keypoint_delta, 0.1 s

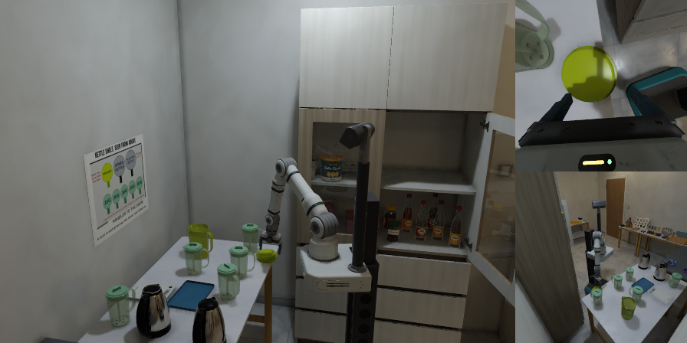R 69 1175 2402, -6 99 15, 94 11 -31, 110. Base. Camera 1255, 0 27 96, 100 1 0

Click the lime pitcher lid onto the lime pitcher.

R470496513514514473515490473 B500500500
